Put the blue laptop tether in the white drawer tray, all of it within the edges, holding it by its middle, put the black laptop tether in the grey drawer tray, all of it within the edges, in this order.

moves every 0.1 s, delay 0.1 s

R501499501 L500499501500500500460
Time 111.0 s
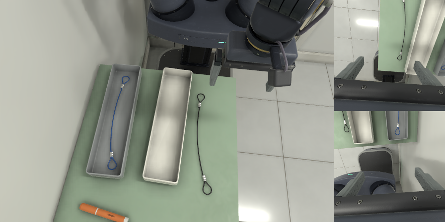C564 R483594373500600500401500510110e473531451 L541607317500600500401500510110e587541380

R501499505 L495501501499500500460
R502500512 L486504501498500500460
R504500522 L473507501497500500500
R506499530 L462510500496499500500
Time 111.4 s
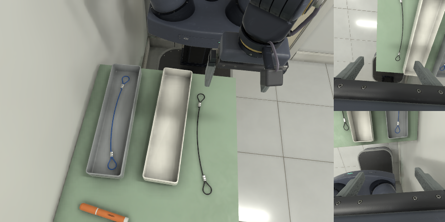C564 R483594376500600500401500510110e474531453 L537608317500600499401500510103e585541380

R506499533 L453513500495499501460
R506499533 L449514500495499501460
R506500528 L447515500495500500460
R505500520 L448515500495499500467
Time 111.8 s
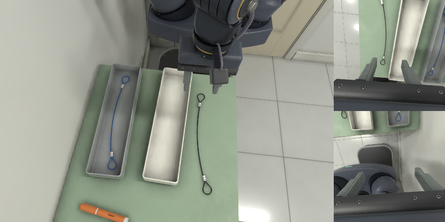C564 R486594389500600500401500510110e484533466 L517613318500600493400500509046e574544378

R502500512 L448515500494499501500
R501499506 L448516500494499501500
L448518500494500501500
R501499501 L450520500494499501500
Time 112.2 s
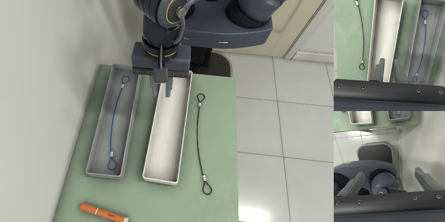C564 R487594393500600500401500510110e487535471 L495620318499599485400500507020e558552377

L451522500494499501500
L453523500494499500500
L456525500495500500500
L460526501495500501500
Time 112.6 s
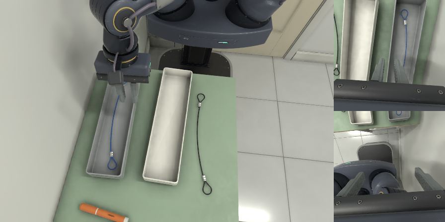C564 R487594393500600501401500510110e487535471 L475630319499597477400501506020e542564377

L469523500496500501500
L479517500497499501500
L489509500
L496503501
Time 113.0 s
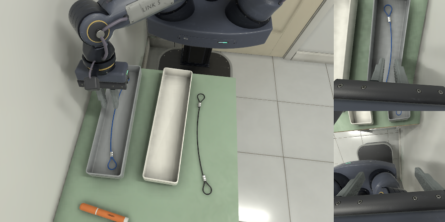C564 R487594393500600501401500510110e487535471 L463639319499596473400500505020e530578378

hold
hold
hold
L501499500499500500500
hold
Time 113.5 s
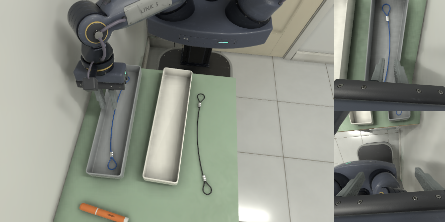C564 R487594393500600501401500510110e487535471 L463639319498596473400500505020e529580378

R502499502
L501499501
hold
R501499501
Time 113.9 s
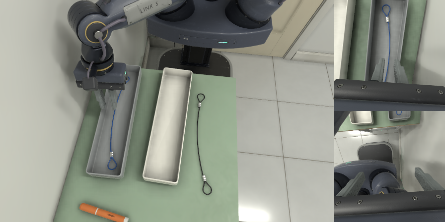C564 R487594393500600500401500510110e487535471 L463639319499596472400500505020e529580378

hold
L501501501
L501508499
L501516498
L502525497
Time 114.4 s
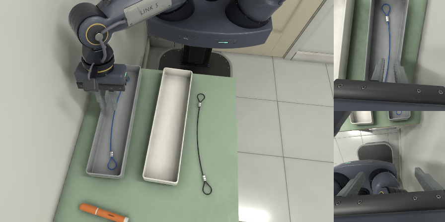C564 R487593393500600500401500510110e487535471 L463641319498596472400500505020e529580378

L502527497
L501524497
L500517498
L501513499
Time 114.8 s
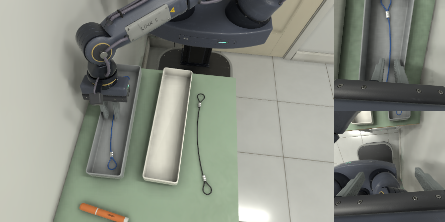C564 R487593393500600501401500510110e487535471 L463652317499596472400500505020e528584377

L501509499
L501505500
hold
hold
L501501501500500500496
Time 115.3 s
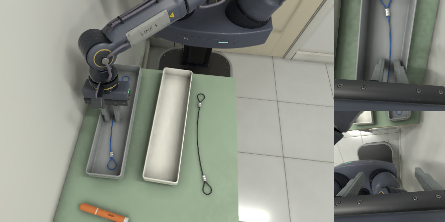C564 R487594393500600501401500510110e487535471 L463655317498596472400500505020e528586376

hold
hold
hold
L501501501500500500496
hold
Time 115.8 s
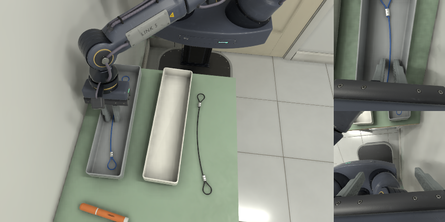C564 R487594393500600501401500510110e487535471 L463655317498596472400500505014e528586376

L501501501500500500497
hold
L501501501501500500497
hold
